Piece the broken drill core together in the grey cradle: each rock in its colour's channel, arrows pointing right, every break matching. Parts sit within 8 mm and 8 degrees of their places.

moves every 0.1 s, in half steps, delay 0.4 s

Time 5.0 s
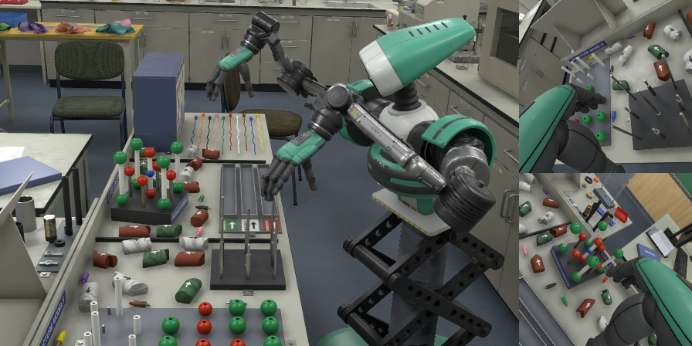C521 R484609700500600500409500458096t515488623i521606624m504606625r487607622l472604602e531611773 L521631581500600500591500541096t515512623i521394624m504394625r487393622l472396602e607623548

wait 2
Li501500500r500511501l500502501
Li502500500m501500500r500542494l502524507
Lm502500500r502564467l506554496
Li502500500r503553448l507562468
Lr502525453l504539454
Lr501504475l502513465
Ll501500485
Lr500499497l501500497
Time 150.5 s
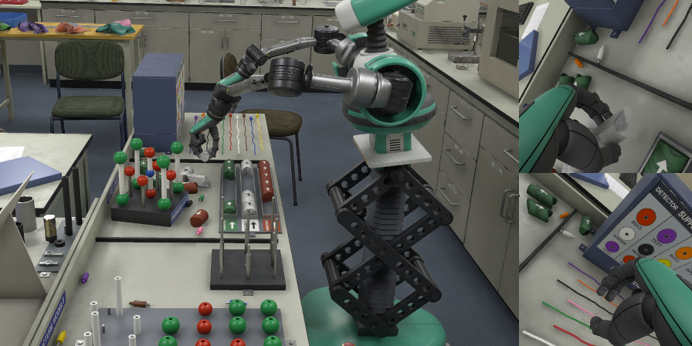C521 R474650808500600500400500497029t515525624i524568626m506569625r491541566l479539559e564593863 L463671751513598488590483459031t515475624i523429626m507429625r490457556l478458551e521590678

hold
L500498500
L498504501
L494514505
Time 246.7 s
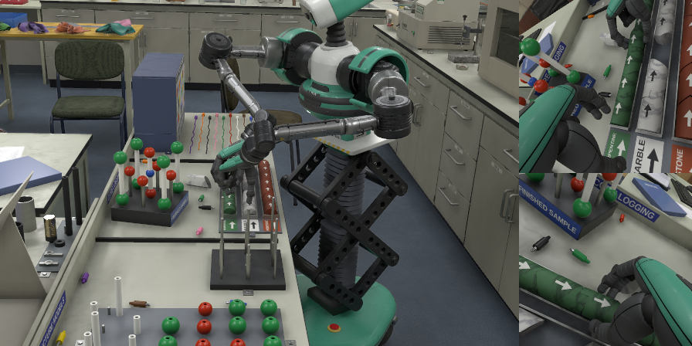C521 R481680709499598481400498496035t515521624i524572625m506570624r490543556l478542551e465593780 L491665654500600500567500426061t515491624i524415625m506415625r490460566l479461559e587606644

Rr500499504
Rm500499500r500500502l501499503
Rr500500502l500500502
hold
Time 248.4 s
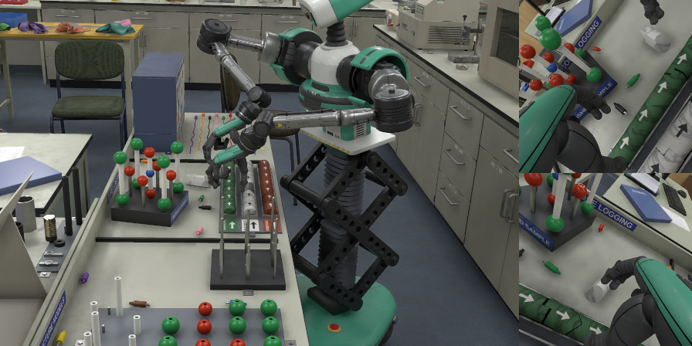C521 R475664721499599483400498496071t515504624i524589625m506590625r490540566l479539560e462583794 L483665668500600500594500466061t515491624i524415625m506415625r490460566l479461559e587602644

R444438592508500501500 L477498541500460500500
R444438592508500501500e543512621 L475500545501456502500e451498510
R444438592508500501500e548522612 L472500550501452502500
R446438591510502499500 L469500556500448500500
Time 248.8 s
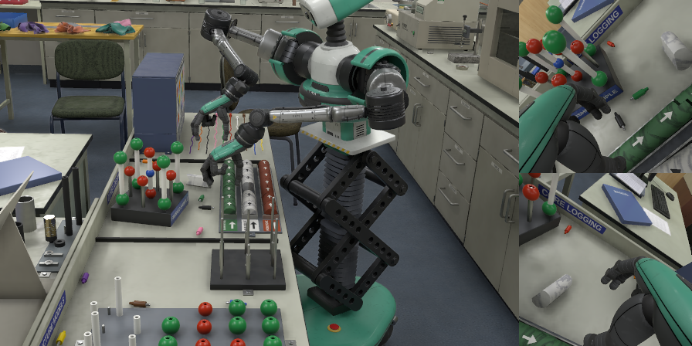C521 R466653738500599488400499495071t515504624i524589625m506590625r490540566l479539560e463578820 L480665675500600500599500488061t515491624i524415625m506415625r490460566l479461559e583601644

R449442588510502499500 L465500561500442500500
R452446580507500499500 L465502564500438500500
R462458564506500500500 L466506565500438500500
R472468547506500500500 L464506565500438500500e398512568
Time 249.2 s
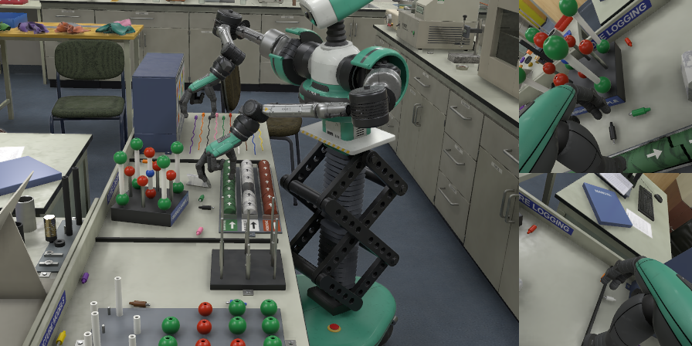C521 R453638759500600494400499495071t515504624i524589625m506590625r490540566l479539560e471580846 L474665686500600500597500522061t515491624i524415625m506415625r490460566l479461559e572601646

R485482526 L464510565500438500500e401512579
L465510564498438501500
L468516561499442498500
L470520557500448500500
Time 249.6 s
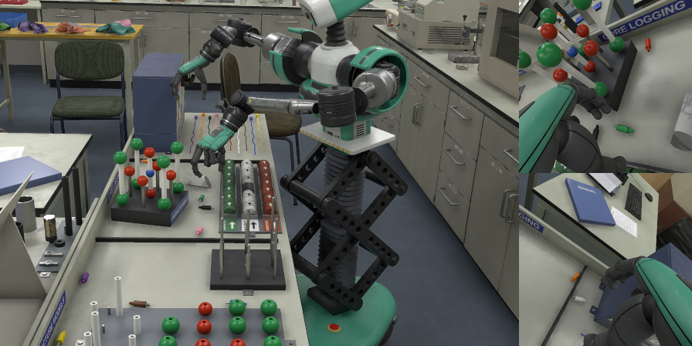C521 R445629775500600498400500495071t515504624i524589625m506590625r490540566l479539560e480589860 L467665699500600500579500561061t515491624i524415625m506415625r490460566l479461559e553603655

L476522546500458500500
L484520534498468501500
L491512518500482500500
hold
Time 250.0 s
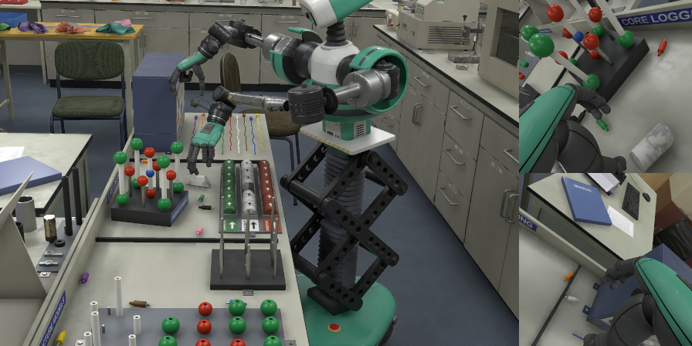C521 R444627777500600499400500495071t515504624i524589625m506590625r490540566l479539560e482591862 L461667710500600500551500586061t515491624i524415625m506415625r490460566l479461559e535607672

hold
hold
L500506500
L499512498498502501500
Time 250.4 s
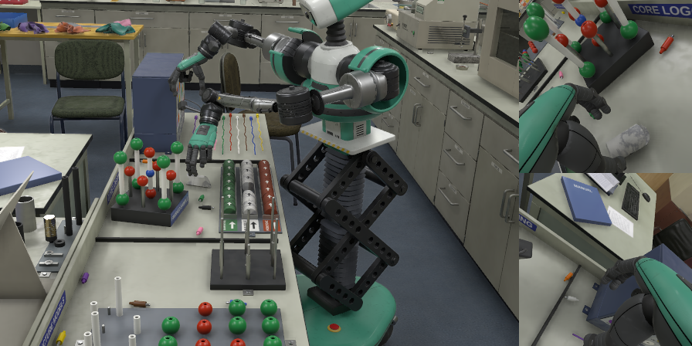C521 R444627777500600500400500495071t515504624i524589625m506590625r490540566l479539560e482591862 L457671718500600500529500596061t515491624i524415625m506415625r490460566l479461559e528612685

L499522498
L500528500e500508503
L500536500
L500536500
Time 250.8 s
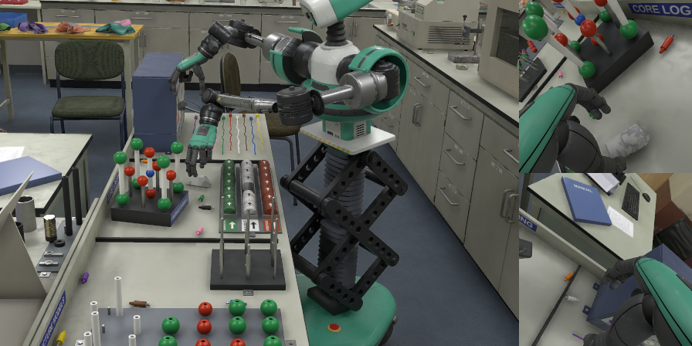C521 R444627777500600500400500495071t515504624i524589625m506590625r490540566l479539560e482590862 L457672718500600500529500596061t515491624i524415625m506415625r490460566l479461559e528612685

L502532499
L502526499
L500516494
L498504491
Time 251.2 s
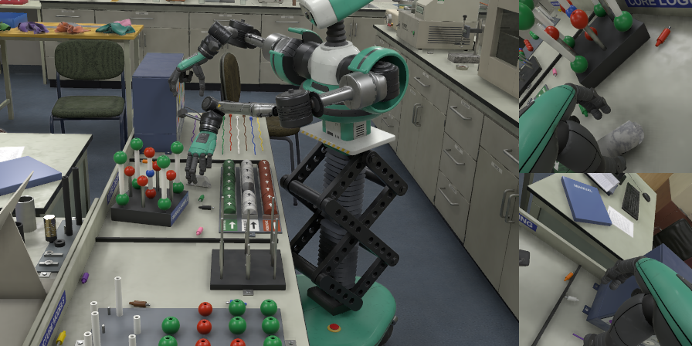C521 R444627777500600500400500495071t515504624i524589625m506590625r490540566l479539560e482591862 L457678718500600500530500595061t515491624i524415625m506415625r490460566l479461559e527614686

L495500485
L496498483
L494498481
L494498481
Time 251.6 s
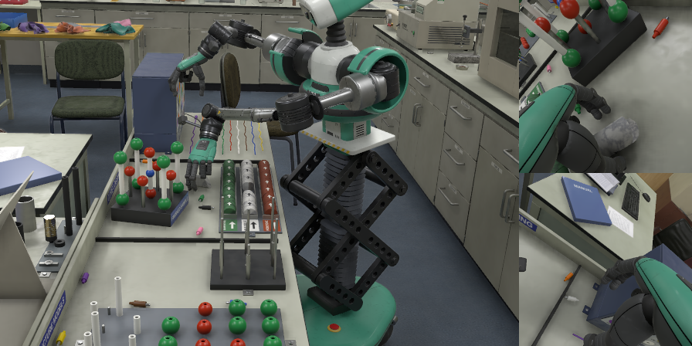C521 R444627777500600500400500495071t515504624i524589625m506590625r490540566l479539560e482591862 L457683717499600500530500595061t515491624i524415625m506415625r490460566l479461559e528617687

L494496481
L496490480
L496484480
L496482483
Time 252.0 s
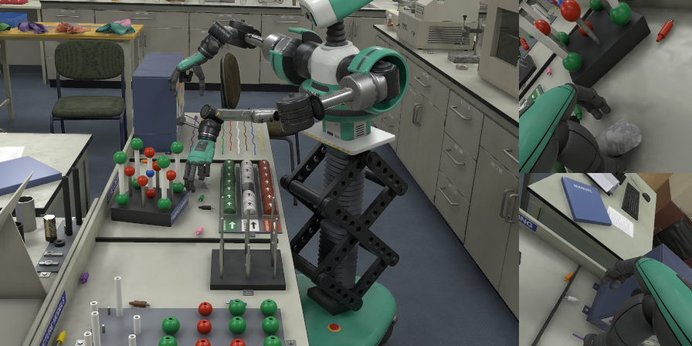C521 R444627777500600500400500495071t515504624i524589625m506590625r490540566l479539560e482591862 L455683714499600500530500595062t515492624i524415625m506415625r490460566l479461559e528617685

L497480487
L498478494
L501474502
L501470507
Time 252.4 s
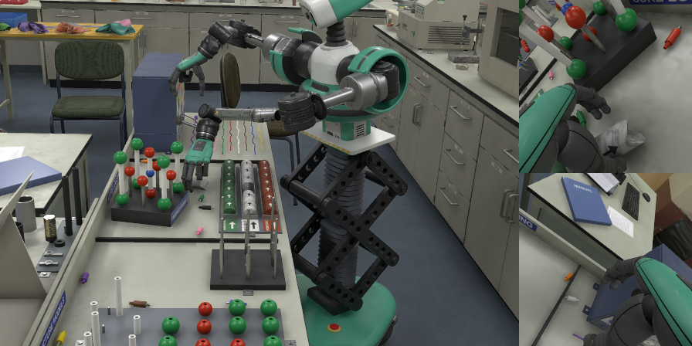C521 R444627777500600500400500495071t515504624i524589625m506590625r490540566l479539560e482591862 L454681710499600500530500595062t515492624i524415625m506415625r490460566l479461559e529616683

L503470510
L503474513
L502484509
L501494504
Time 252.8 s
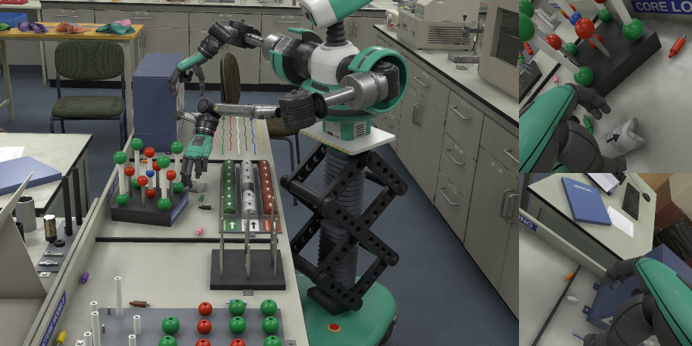C521 R444627777500600500400500495071t515504624i524589625m506590625r490540566l479539560e482591862 L454676709499600500530500595062t515492624i524415625m506415625r490460566l479461559e529614682

hold
hold
L503510497500502500500t500494500i500505500m500505500
L505522496502504499500t500491500i500504500m500504500r500500499
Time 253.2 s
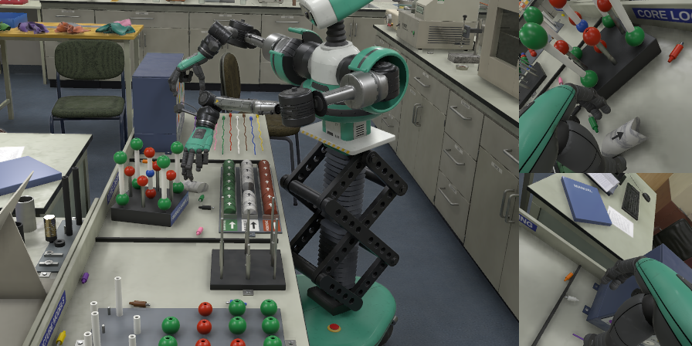C521 R444627777500600500400500495071t515504624i524589625m506590625r490540566l479539560e482591862 L454672711499600500530501595062t515492624i524415625m506415625r490460566l479461559e529612682

L505534496502504499500t499497500i500502500m500502500r499500500
L503536497500504500500t499496500i500504500m500505500r499500500
L502534499t500492500i500510500m500510500r500500501
L500530500t500489500i500512500m500512500
L500522500t501493499i500503499m500503499r500500499l500500499
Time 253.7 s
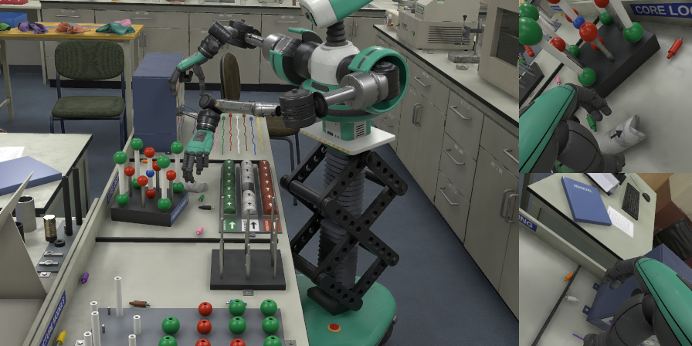C521 R444627777500600500400500495071t515504624i524589625m506590625r490540566l479539560e482591862 L455675710500600500532500595052t516486624i524419625m506419625r490460566l479461559e530613681

L500514500t501484497i499507499m500507498r500500497l500500498
L500508500t502475492i499512497m500511496l501500497
Lt502472491i499515497m500514496r500500497
Lt502472491i499515497m500515496r500500497l501499497
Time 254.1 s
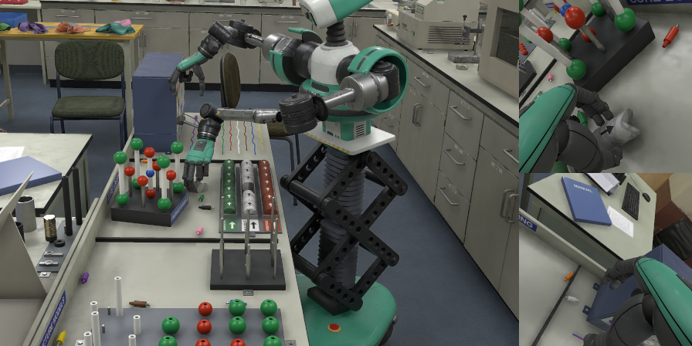C521 R444627777500600500400500495071t515504624i524589625m506590625r490540566l479539560e482591862 L455681710500600500533500594037t515480625i524427625m506427625r490460566l479461559e530616682

Li498516496r500500497
L500500500t502474491i498515496r500500497l500500498
Lt503473491r500500497l500500498
hold
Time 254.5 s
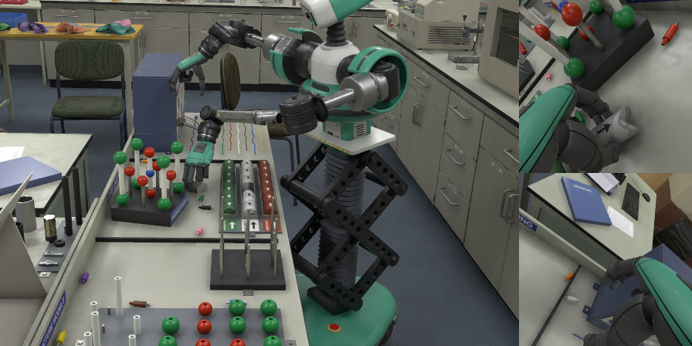C521 R444627777500600499400500495071t515504624i524589625m506590625r490540566l479539560e482591862 L455683710500600500533500594031t515475624i524429625m506429624r490460563l479461557e530617682

Lr500499497l500499498
L500500500
hold
Lr500499499l500499499
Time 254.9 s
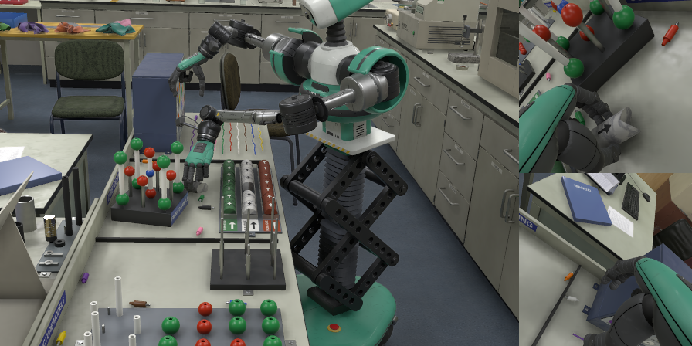C521 R444627777500600500400500495071t515504624i524589625m506590625r490540566l479539560e482591862 L455683710500600500533500594031t515475624i524430625m507429625r490460559l479460553e530617682

hold
Lt503474492i499513497m499513496
Lt501487497i499506499m499506498
Lt500501500i499500500m500501500r500501500l500501501
Li500499500m500499500
Lt500501500i500498500m501498500
Lt500501500i500498500m500498500
Lt500503500i500497500m500497500
hold
Lt500503500i500499500m500499500r500500502l501500501
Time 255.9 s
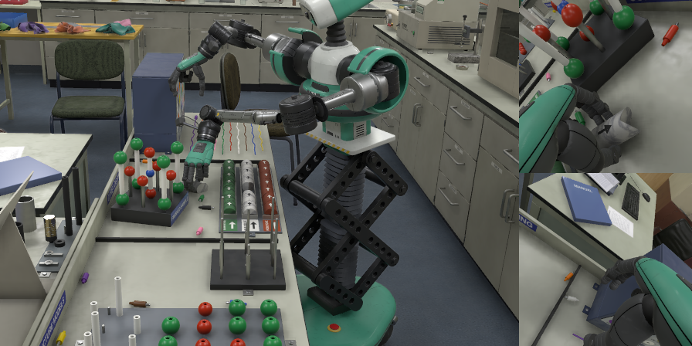C521 R444627777500600500400500495071t515504624i524589625m506590625r490540566l479539560e482591862 L455682710500600500533500594034t515477624i523428625m506428625r490460557l478459552e530617682

L500500500
L500504500r500499505l501502503
L500506500r500500504l500501505
hold
Lr500500502l500500503
Lt500497500i500503500m500503500r500500504l501500503
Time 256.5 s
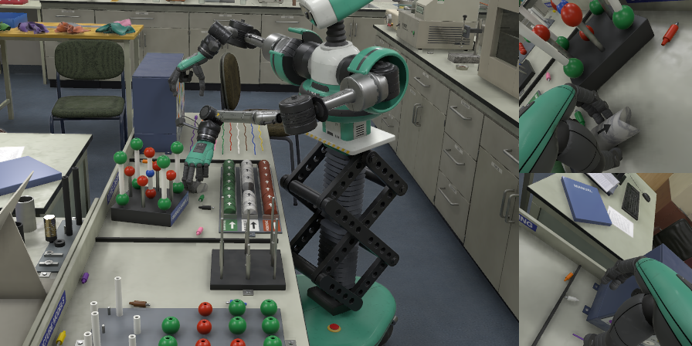C521 R444627777500600500400500495071t515504624i524589625m506590625r490540566l479539560e482591862 L455683710500600500533500594041t515481624i523425625m507425625r490460558l478459553e530617682

Lt500495500i500505500m500505500
hold
Lt500499500i500501500m500501500
Lt501490498i500505499m500504498r500500499l500500498
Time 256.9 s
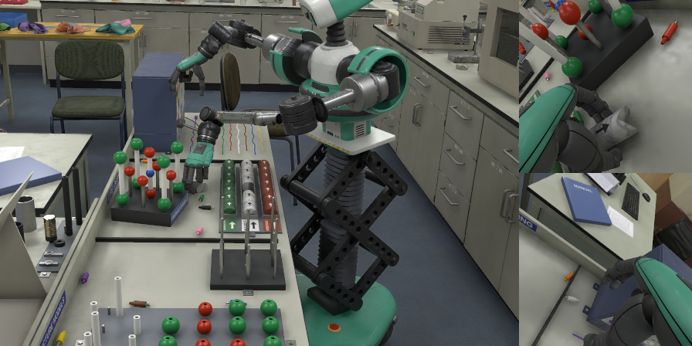C521 R444627777500600500400500495071t515504624i524589625m506590625r490540566l479539560e482591862 L455684710500600500533500594041t515481624i523425625m507425625r490460563l478461558e530618682

Lt502478494i499510497m499510496r500500497
Lt503472491i499514496m499513495l501500497
Lt502474492r500500497l501500497
Li499514497m500513496r500500497
Lt502476492i498513497l500500498
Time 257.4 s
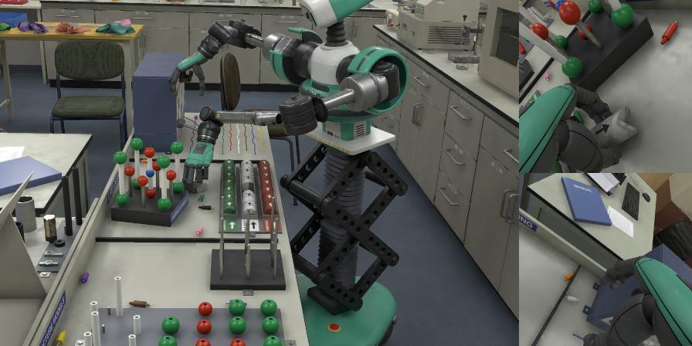C521 R444627777500600500400500495071t515504624i524589625m506590625r490540566l479539560e482591862 L455684710500600500533500594033t515477624i524429625m507429625r490460566l479461560e530618682

Lt502477493i498512497m500511497r500500497l500500498
Lt502480494i498510497m499510497l500500498
Lt501483496i499509498m499508498r499500497l500499498
L500496500t501486497i500507499m500507498l500499498
L500486500t501488497m500506498r500499498l500499498
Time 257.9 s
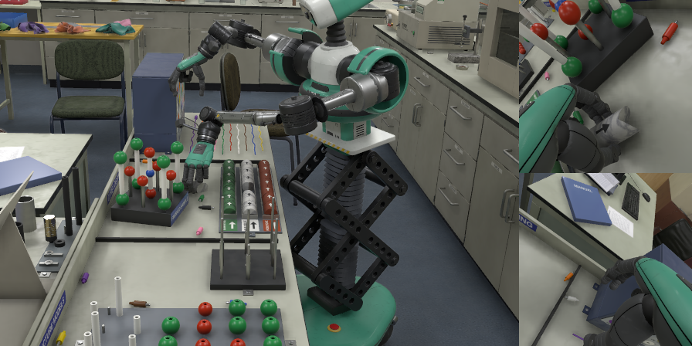C521 R444627777500600500400500495071t515504624i524589625m506590625r490540566l479539560e482591862 L455684710500600500533500594030t515475624i524431625m507430625r491460561l479461555e530618682

L500472500i499506498l500499498
L500456500t501489498i499506499m500505499r500499499
L504446499500504500500t501490498i499505499r499499499l500499499
L522448495500518500500t501487497i499507499m500506498r499499499
L542456491500534500500r500498499
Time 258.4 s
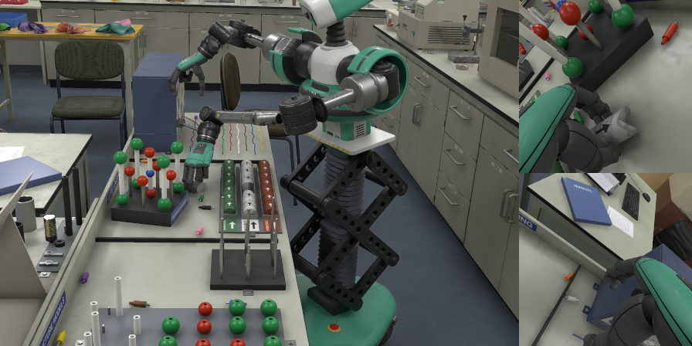C521 R444627777500600500400500495071t515504624i524589625m506590625r490540566l479539560e482591862 L455683710500600500533500594031t515476624i524430625m507430625r490460558l479460553e530617682

L564464485500550500500e561466414
L578468481502562499500t501488497i500506498e580464406
L585476480502568499500e595470408
L587482481500570500500e606476418
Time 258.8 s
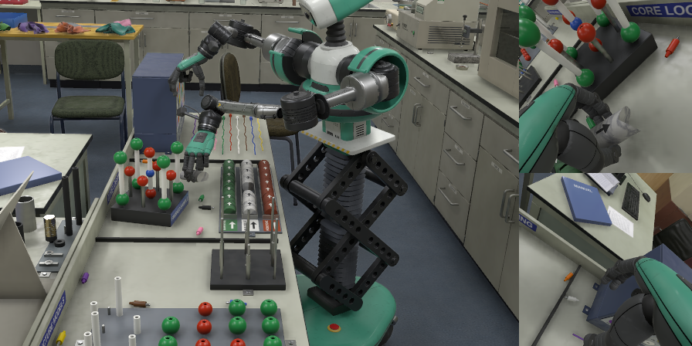C521 R444627777500600499400500495071t515504624i524589625m506590625r490540566l479539560e482591862 L456673710500600500537500593031t515476624i523430625m507430625r490459556l478458551e532613678

L585490483500570500500t501487497i499506499e614478427
L582496483500568497500t501485496i499507498m499507498
L579504482500564497500t501484496
L572510483502558499500t501483496i499508498m499508498
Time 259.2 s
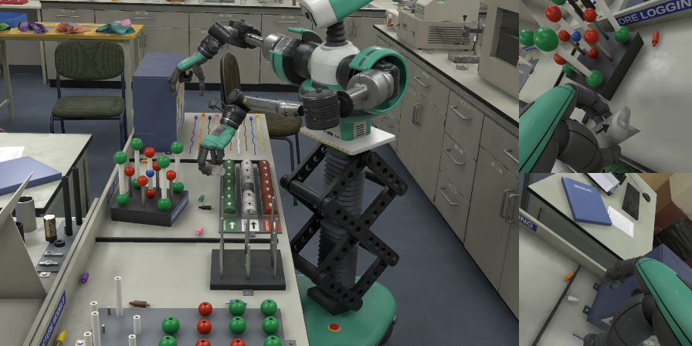C521 R444627777500600499400500495071t515504624i524589625m506590625r490540566l479539560e482591862 L471667706499600500571500570031t515476624i524430625m507430625r490457556l478458551e547607660

L558518488500546500500m500508498
L540520492500534500500t501482495i499509498
L520514496502518499500
hold
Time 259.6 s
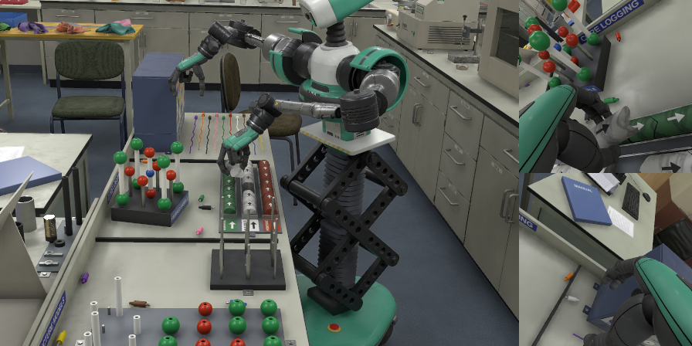C521 R444627777500600499400500495071t515504624i524589625m506590625r490540566l479539560e482591862 L486666703500600500594500535030t515476624i524430625m506430625r490457556l478458551e570604647

L500500500t501483496
hold
L500498500497500500500
L502500499490500501500t501484497i499508499
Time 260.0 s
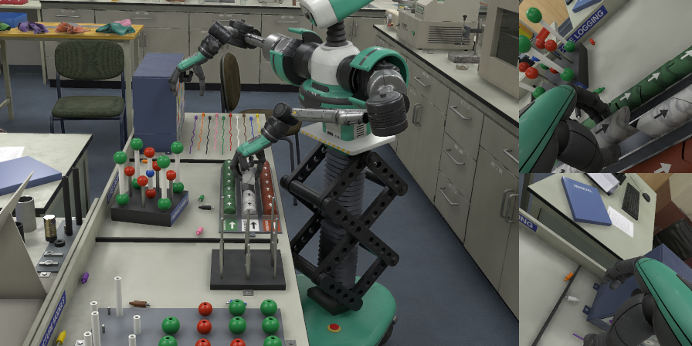C521 R444627777500600499400500495071t515504624i524589625m506590625r490540566l479539560e482591862 L497670700500600500600500504030t515475624i524430625m506430625r490457556l478458551e584604644

L502504499483498501500
R500500500 L502508499484498500500t501486497
L502510499489500499500t501487497i499507499m500506498e483500504
L502510499486500499500t501491498i500505499m500505499e477496504
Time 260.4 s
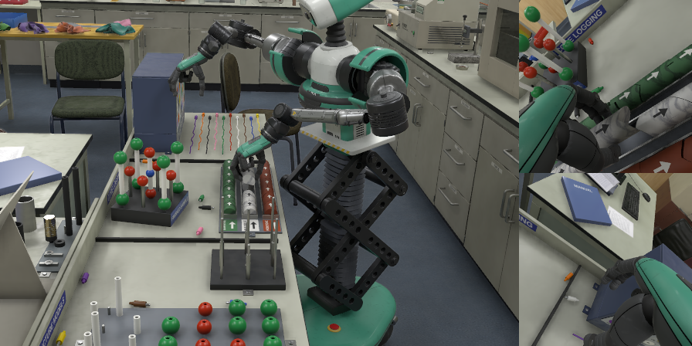C521 R444627777500600500400500495071t515504624i524589625m506590625r490540566l479539560e482591862 L497670700500600500600500504030t515475624i524430625m507430625r490457556l478458551e584604644

L501510502482500500500t500493498i500504499m500503499
L501514504486500499500t500495499i500503499r499500501l500500501
L500514506t500496499i499502499m500502499r500501502l501501502
L501510507t500494499m500503499
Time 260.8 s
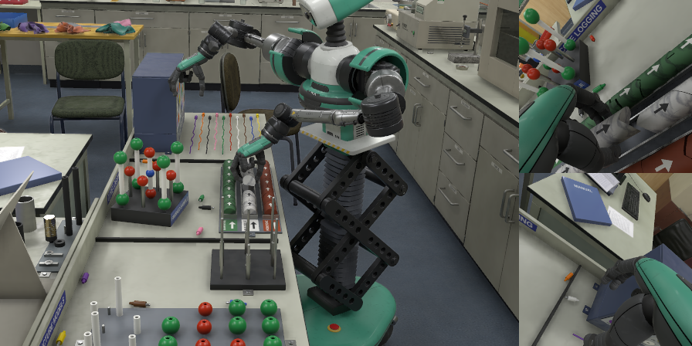C521 R444627777500600500400500495071t515504624i524589625m506590625r490540566l479539560e482591862 L497672699500599490600501505030t515476624i523430626m507430625r490457556l478458551e581605645

L501502510503500500500t501490498i499504499m499504499
L499500508507500502500t501487497i500506499m499506498r500499499l500499499
L500502506513500502500t501485497i500507499m499507498
L500506497520500502500m500507498
